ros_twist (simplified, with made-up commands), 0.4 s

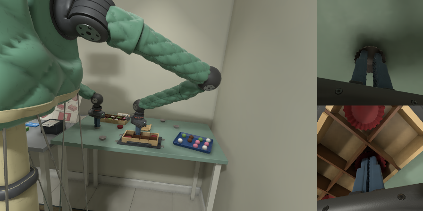R 567 -280 29, 0 0 -100, 50 86 0, 2. L 625 59 19, 0 0 -100, 26 97 0, 11. Base. Camera -492 -586 541, 95 16 -26, 19 -98 9

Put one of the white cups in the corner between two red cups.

right_twist: {linear: {x: 0.115, y: -0.030, z: 0.085}, angular: {x: 0.00, y: 0.00, z: 0.00}}
right_gripper: {position: 0.006}
left_twist: {linear: {x: -0.022, y: -0.091, z: 0.121}, angular: {x: 0.00, y: 0.00, z: 0.00}}
left_gripper: {position: 0.013}
cmd_vel: {linear: {x: 0.000, y: 0.000}, angular: {z: 0.000}}
